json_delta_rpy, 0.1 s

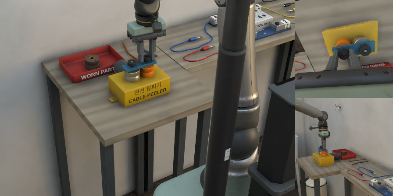R 460 22 125, 0 0 -100, 10 100 0, 27. Camera -680 709 911, 70 -42 -58, -51 -86 1

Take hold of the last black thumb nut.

{"arm": {"rotation": {"roll": 0.1, "pitch": 0.0, "yaw": -12.0}, "grip": 0.00}}
